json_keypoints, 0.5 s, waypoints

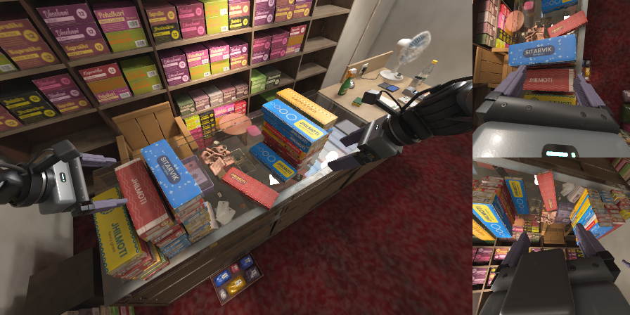R 591 -209 526, 24 42 -88, -89 45 -3, 94. L 405 335 528, 57 -23 -79, -75 -55 -37, 94. Base. Camera 235 13 886, 63 11 -77, 17 -99 0
{"right": {"points": [562.7, -259.4, 631.3, 642.3, -235.1, 527.8, 540.7, -183.6, 524.4]}, "left": {"points": [336.9, 362.7, 622.6, 362.2, 303.3, 506.5, 447.2, 366.4, 548.8]}, "base": [0.0, 0.0, 0.000]}

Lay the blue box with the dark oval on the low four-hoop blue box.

{"right": {"points": [563.3, -259.9, 631.8, 642.9, -235.7, 528.2, 541.2, -184.2, 524.8]}, "left": {"points": [337.2, 362.0, 622.6, 362.7, 302.5, 506.6, 447.7, 365.6, 549.0]}, "base": [-11.2, 91.6, -0.145]}
